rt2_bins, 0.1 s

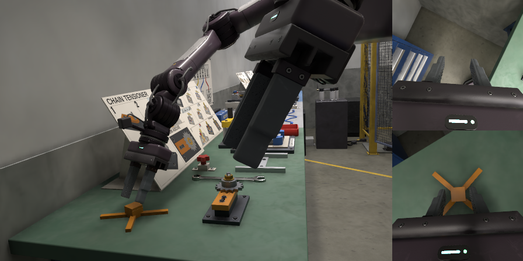R 585 -80 50, 40 36 -84, 67 -74 0, 45. L 412 351 252, 50 0 -87, 0 -100 0, 48. Base. Camera 468 627 319, -5 -98 -18, -99 7 -8

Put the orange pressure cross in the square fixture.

0 128 128 123 128 128 128 151 128 128 128 128 128 128 144 128 128 128
